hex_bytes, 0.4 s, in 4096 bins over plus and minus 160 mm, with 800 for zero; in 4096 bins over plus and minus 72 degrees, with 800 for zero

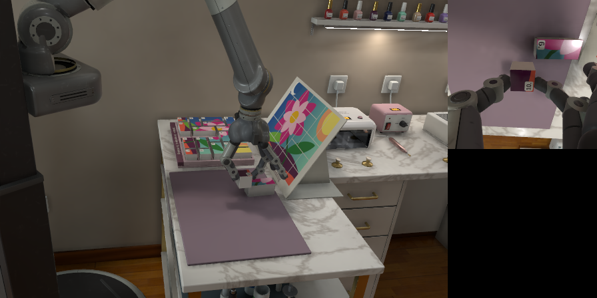R 100 607 1079, 1 100 1, 97 -1 24, 33, tips 0 -29 176, 30 100 173, 0 27 178, -30 108 170. Base. Camera 717, 3 44 90, 100 -6 0

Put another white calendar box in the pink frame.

BF67287D680B80344EE238008008008007E08128008008008007E9809800800800
